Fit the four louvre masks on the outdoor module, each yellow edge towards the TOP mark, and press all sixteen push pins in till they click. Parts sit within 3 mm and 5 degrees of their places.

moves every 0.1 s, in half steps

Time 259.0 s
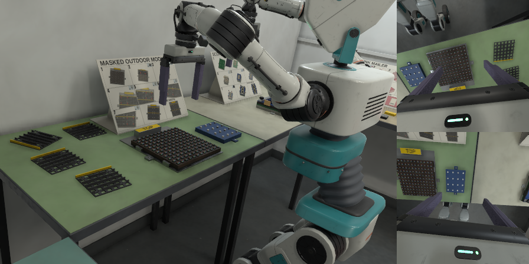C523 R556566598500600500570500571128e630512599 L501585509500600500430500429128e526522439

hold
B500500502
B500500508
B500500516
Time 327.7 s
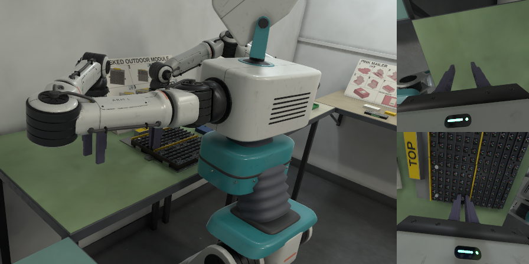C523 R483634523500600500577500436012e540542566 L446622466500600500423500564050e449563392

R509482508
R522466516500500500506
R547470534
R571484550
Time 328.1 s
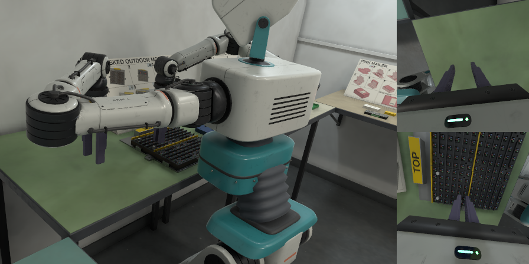C523 R488629527500600500577500436016e545538571 L446622466500600500423500564050e449563392

R581494558e574474555
R583498559
R583500559
R583500561
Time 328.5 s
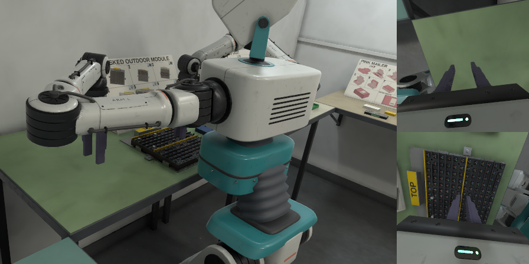C523 R506628540499600500577501436018e563534583 L446622466500600500423500564050e449563391

R583500561
R583500559
R583502559e597500527
R583502561e600500519
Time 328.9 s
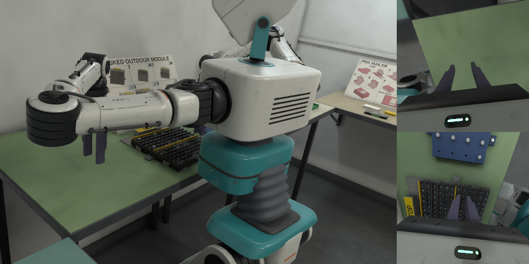C523 R525628553499600500577501436018e585534591 L446622466500600500423500564050e449563391

R583500559
R581502558
R576512555
R567522550
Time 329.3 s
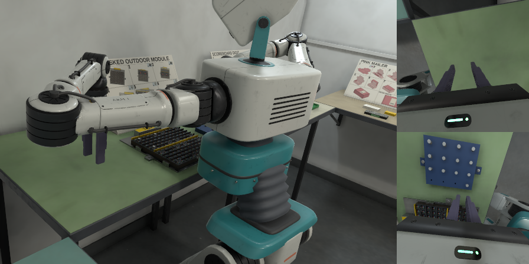C523 R543629566499600500577500436018e609539594 L446622466500600500423500564050e449563391

R541530531
R518530513
R506522503e497516504
R502514500e497516504
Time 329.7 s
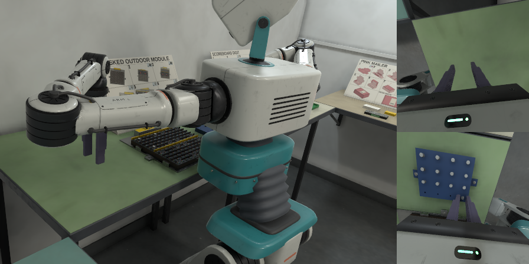C523 R548635570500600500577500436018e616544594 L446622466500600500423500564050e449563391

Re497514504
R500502502
hold
hold
